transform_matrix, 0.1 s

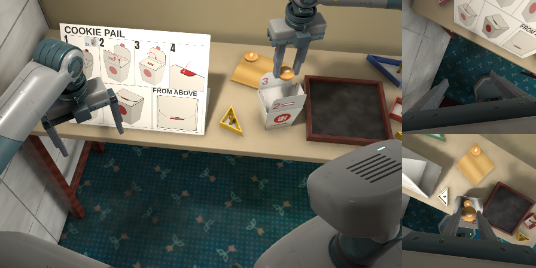R 537 -249 212, 1 -1 -100, -27 -96 1, 44. L 576 284 203, 0 0 -100, 0 -100 0, 128. Base. Camera -8 291 973, 51 -26 -82, -46 -89 0
right matrix: 0.963 -0.271 0.005 0.537 -0.271 -0.963 -0.008 -0.249 0.007 0.006 -1.000 0.212; gripper: 0.044
left matrix: 1.000 0.000 -0.003 0.576 0.000 -1.000 0.000 0.284 -0.003 0.000 -1.000 0.203; gripper: 0.128
base: 0.000 0.000 0.000

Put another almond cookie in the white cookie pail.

right matrix: 0.962 -0.272 -0.006 0.526 -0.272 -0.962 -0.001 -0.243 -0.005 0.003 -1.000 0.208; gripper: 0.041
left matrix: 1.000 0.000 -0.001 0.576 0.000 -1.000 0.000 0.284 -0.001 0.000 -1.000 0.203
